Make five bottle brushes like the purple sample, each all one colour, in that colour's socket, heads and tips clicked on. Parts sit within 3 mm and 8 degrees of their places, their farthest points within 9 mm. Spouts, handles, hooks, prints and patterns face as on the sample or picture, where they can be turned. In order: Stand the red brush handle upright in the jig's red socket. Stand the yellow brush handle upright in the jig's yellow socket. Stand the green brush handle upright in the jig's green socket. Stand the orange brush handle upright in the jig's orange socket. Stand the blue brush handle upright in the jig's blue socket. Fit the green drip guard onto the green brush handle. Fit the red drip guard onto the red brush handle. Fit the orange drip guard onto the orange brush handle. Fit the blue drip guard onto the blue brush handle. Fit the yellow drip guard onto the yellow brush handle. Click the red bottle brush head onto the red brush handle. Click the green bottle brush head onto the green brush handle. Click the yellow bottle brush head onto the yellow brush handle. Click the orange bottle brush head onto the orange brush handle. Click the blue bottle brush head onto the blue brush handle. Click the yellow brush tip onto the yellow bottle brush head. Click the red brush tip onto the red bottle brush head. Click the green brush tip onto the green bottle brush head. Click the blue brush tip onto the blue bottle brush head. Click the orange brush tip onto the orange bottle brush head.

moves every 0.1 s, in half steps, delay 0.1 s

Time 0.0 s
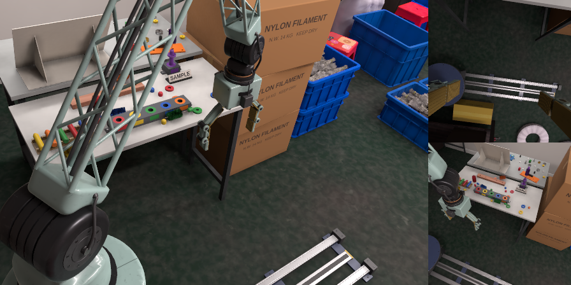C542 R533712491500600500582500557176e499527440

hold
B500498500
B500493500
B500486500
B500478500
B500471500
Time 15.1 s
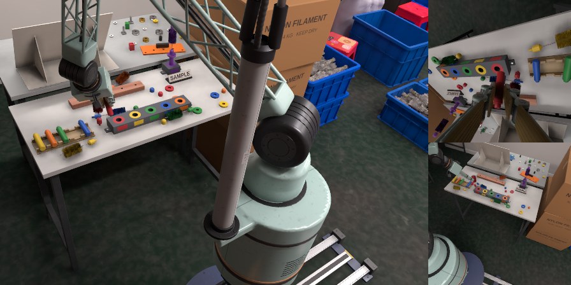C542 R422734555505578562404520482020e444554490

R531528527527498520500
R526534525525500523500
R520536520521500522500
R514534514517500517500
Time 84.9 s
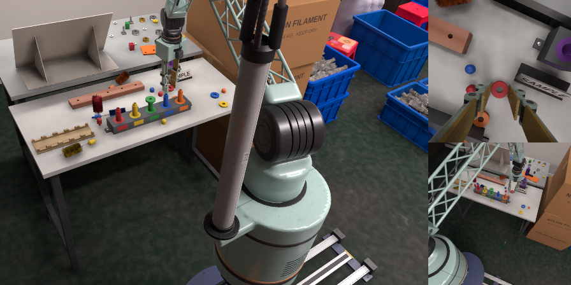C542 R476769645500600500565500576042e504594576

R500500500500500500493
R500500500500500500504
hold
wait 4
R500480500
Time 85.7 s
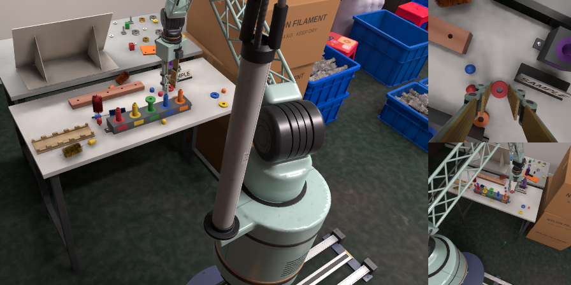C542 R476769645500600500565500576042e504594576

R499460496
R488440479
R473438456
R458440430
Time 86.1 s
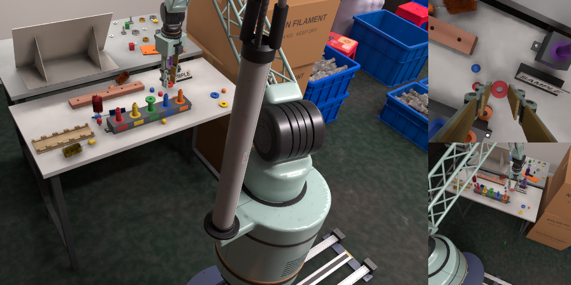C542 R474761643499600501565500576042e504587573

R448444417
R443452408
R444454405
R444456405
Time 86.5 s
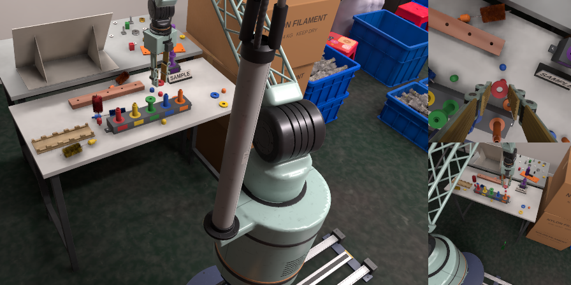C542 R464750626500600502565498576042e497573562

R442460404
R441462402
R441468402
R441474402
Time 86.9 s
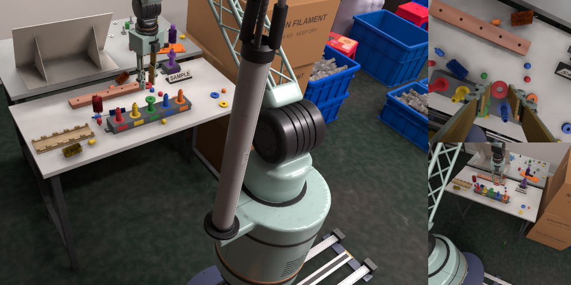C542 R452742606500600502565498576042e489561549

R438482401
R437488397
R438490399
R443494408
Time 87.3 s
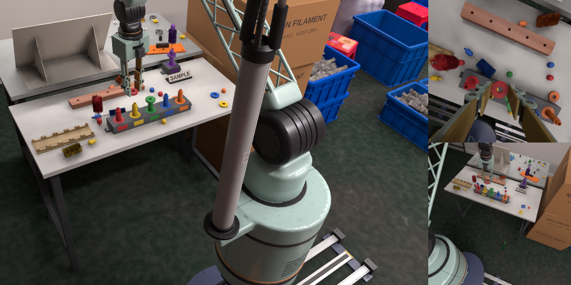C542 R440738585500600502565498576042e481554536

R452500420
R463510439
R474514458
R485516476
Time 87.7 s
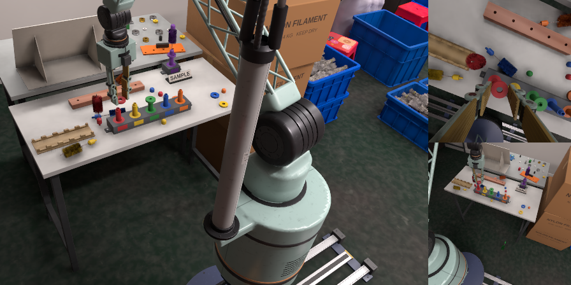C542 R431738570501600501565498576042e472552527

R494514489496500501500
hold
hold
R500500500
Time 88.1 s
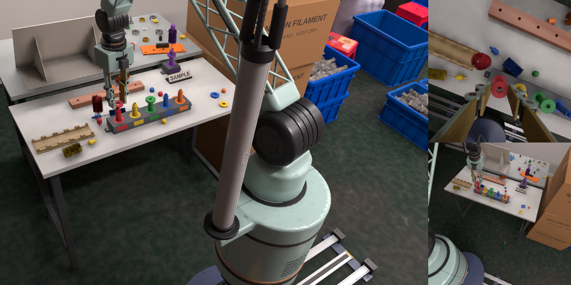C542 R429740568500600500565500576042e470553526

hold
R500502500
R498510501
R498522501
R498528501
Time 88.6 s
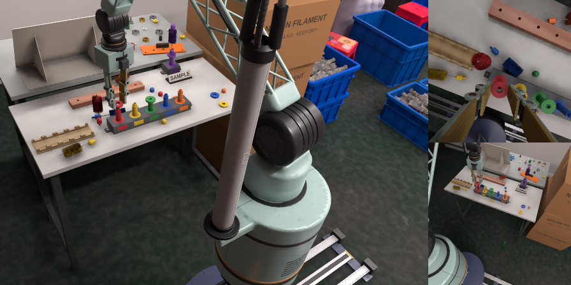C542 R429741568500600500565500576042e470554527

R498526501
R500520500
R500516500
hold
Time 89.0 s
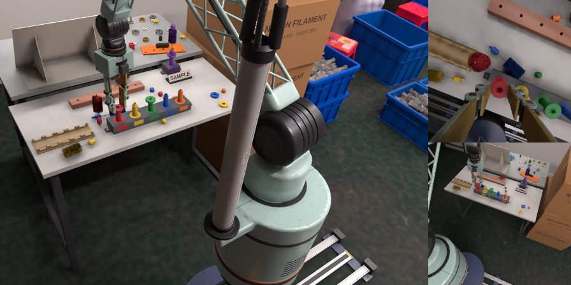C542 R429746568500600500565500576042e468558529

hold
hold
R500502500500500500513
hold
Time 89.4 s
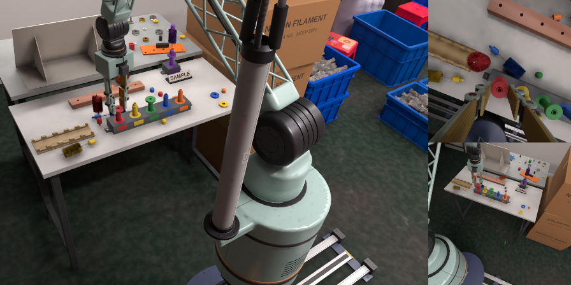C542 R429747568500600500565500576042e468558529

hold
hold
hold
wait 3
R500484500
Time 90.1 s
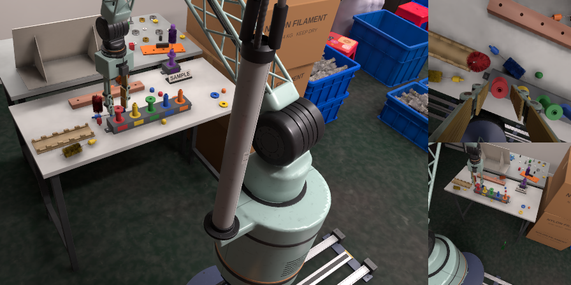C542 R429747568500600500565500576055e468558529

R503466503
R518452519500502500500
R537452538500504500500
R554464559500508500500
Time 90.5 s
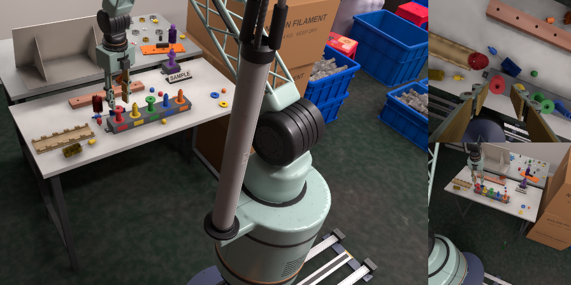C542 R431740570500600500565500576055e471554528

R566476570500510500500
R571490578500512500500
R572494580500510500500
R572500580500510500500
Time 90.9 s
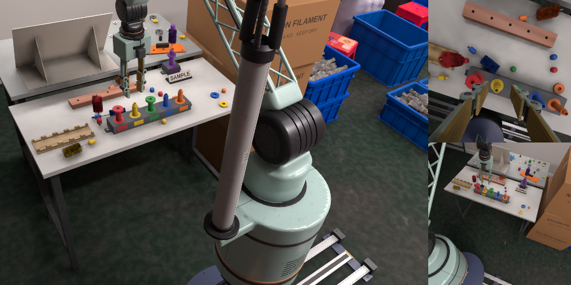C542 R445736585499600500571501571055e482551534

R571508578502510499500
R571516578502510499500
R572520576504510499500
R572528574503510497500
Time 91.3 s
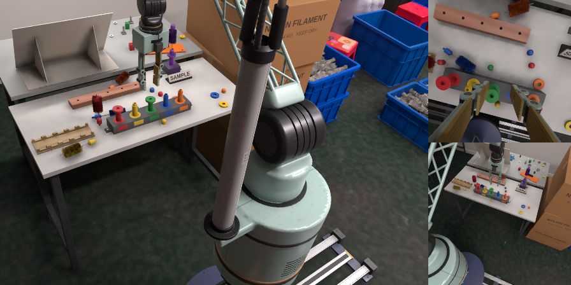C542 R459737601498600499575502566055e493554545

R574528569503510497500
R573534567502508499500
R573538567502508499500
R566540557504508499500
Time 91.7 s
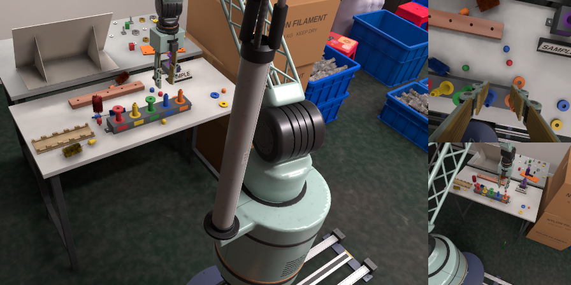C542 R474744615499600499579502561055e502560555

R555542546503506497500
R537538531503504497500
R523534521
R510524509
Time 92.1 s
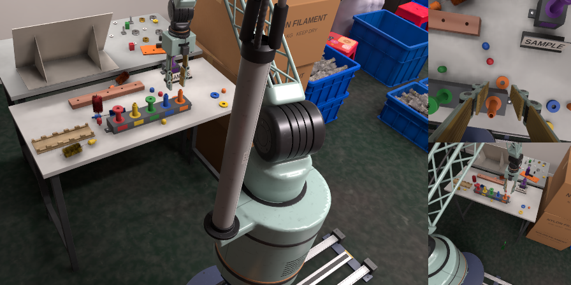C542 R484752624499600499582501557055e509568564

R505516502
R500508500
hold
hold
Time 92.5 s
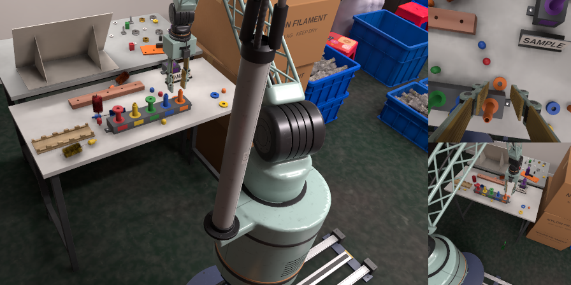C542 R485755625500600500582500558055e509571566

hold
R502526499500502500500
R503552501
R503568501
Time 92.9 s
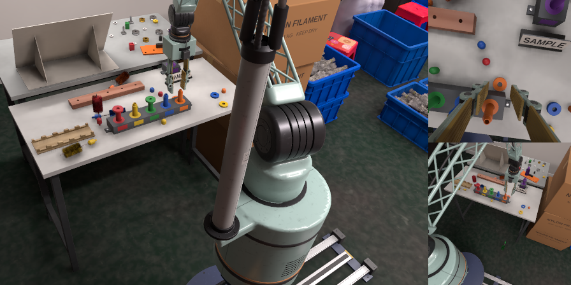C542 R486758625500600500582500557055e509572566

R500560500
R500540500
R500524500
R500508500
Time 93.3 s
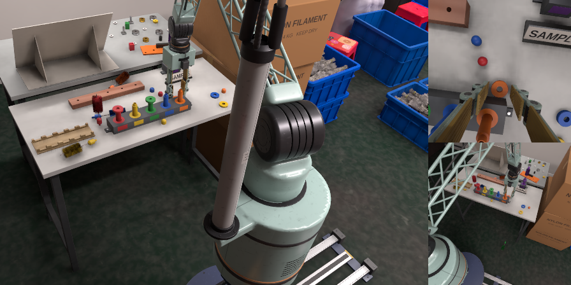C542 R486769625500600499582500557055e507581571

hold
hold
R500498500
hold
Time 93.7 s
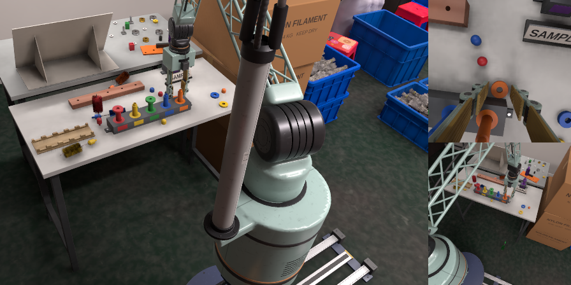C542 R486769625500600500582500557055e507582571

hold
R500500500500500500482
hold
hold
hold
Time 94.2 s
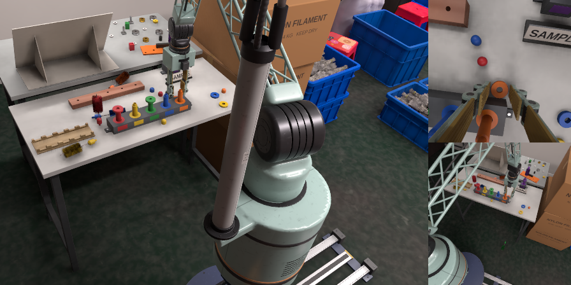C542 R486769625500600500582500557043e507582571

hold
hold
R500500500500500500494
hold
